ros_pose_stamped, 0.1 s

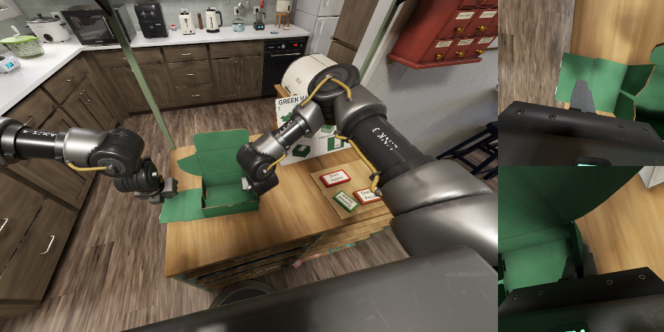R 522 -111 886, 52 -2 -85, -4 -100 0, 9. L 509 206 924, 31 1 -95, -3 -100 -2, 0. Base. Head -11 49. Camera 150 -14 1450, 64 -13 -76, -20 -98 0
right_pose: {position: {x: 0.5225, y: -0.1110, z: 0.8862}, orientation: {x: 0.962, y: -0.017, z: 0.272, w: 0.004}}
right_gripper: {position: 0.0091}
left_pose: {position: {x: 0.5086, y: 0.2065, z: 0.9237}, orientation: {x: -0.987, y: 0.016, z: -0.158, w: 0.006}}
left_gripper: {position: 0.0000}
base: {forward: 0.0000, left: 0.0000, turn_left: 0.000}
head: {pan: -0.199, tilt: 0.849}

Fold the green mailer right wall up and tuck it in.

right_pose: {position: {x: 0.5227, y: -0.1116, z: 0.8863}, orientation: {x: 0.962, y: -0.018, z: 0.272, w: 0.003}}
right_gripper: {position: 0.0065}
left_pose: {position: {x: 0.5089, y: 0.2569, z: 0.9036}, orientation: {x: -0.996, y: 0.049, z: -0.055, w: 0.042}}
left_gripper: {position: 0.0004}
base: {forward: -0.0001, left: 0.0000, turn_left: 0.000}
head: {pan: -0.198, tilt: 0.849}
